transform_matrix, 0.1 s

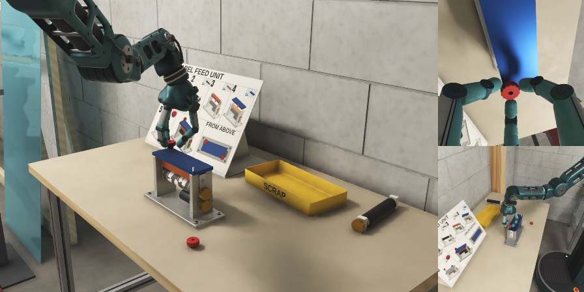R 585 166 153, -12 17 -98, -55 81 21, 29, tips 0 -24 152, 19 11 152, -20 11 151. Base. Camera -297 -622 552, 77 55 -33, 58 -81 0
matrix: -0.827 -0.549 -0.116 0.585 -0.562 0.809 0.174 0.166 -0.002 0.209 -0.978 0.153; gripper: 0.029; thumb: 0.000 -0.024 0.152; index: 0.019 0.011 0.152; middle: -0.020 0.011 0.151
base: 0.000 0.000 0.000

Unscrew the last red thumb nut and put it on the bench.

matrix: -0.997 -0.074 -0.017 0.585 -0.076 0.976 0.204 0.166 0.002 0.204 -0.979 0.154; gripper: 0.032; thumb: 0.000 -0.025 0.152; index: 0.021 0.012 0.152; middle: -0.020 0.012 0.151
